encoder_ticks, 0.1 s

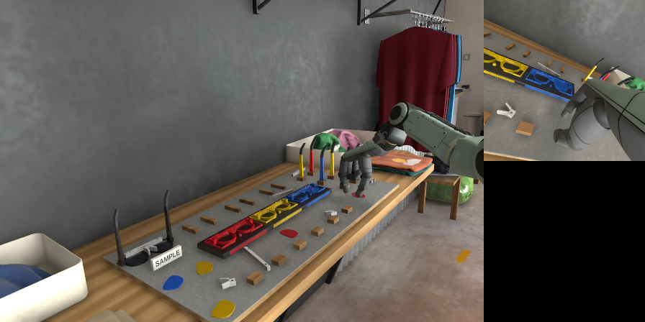R joints 21 -9 111 24 -72 -27, 489 -42 56, -1 15 -99, 99 13 1, 14, tips 19 33 149, 20 79 150, 8 53 89, -13 49 80. Torso joints 758. Base. Camera -265 715 436, 86 -44 -26, -47 -88 -5
2286,1942,3315,2326,1227,1745,14,19,33,149,20,79,150,8,53,89,-13,49,80,758,0,0,2048

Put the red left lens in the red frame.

2337,1998,3259,2329,1218,1730,15,19,30,149,20,81,150,7,52,89,-13,49,80,758,0,0,2048
